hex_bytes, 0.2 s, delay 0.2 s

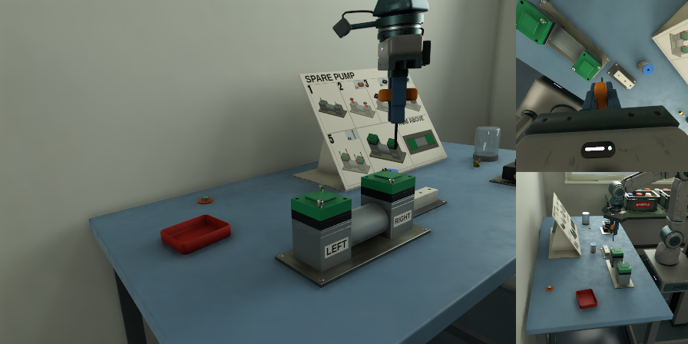R 225 82 603, 0 100 -1, 17 1 99, 15. Base. Camera 275, -2 26 96, 100 6 0

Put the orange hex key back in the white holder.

7DB8ED9757FE7FDB41FFF800800800
